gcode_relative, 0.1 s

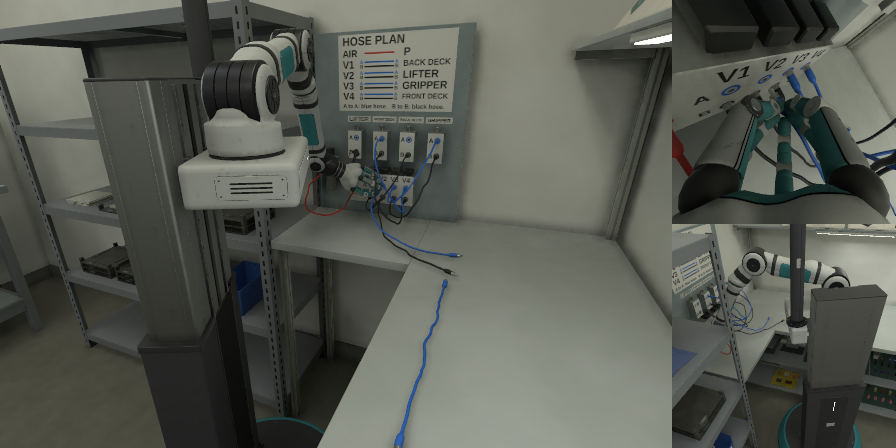R 387 607 140, 86 16 -48, 2 -96 -28, 10, tips 0 -13 147, 12 -4 147, 8 10 146, -8 11 147, -13 -4 146. Base. Camera 224 -713 530, 1 93 -37, 100 -2 -2

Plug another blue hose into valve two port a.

G91 G1 X0.3 Y0.5 Z-0.8 A0.0 B0.0 C0.0 S0.0
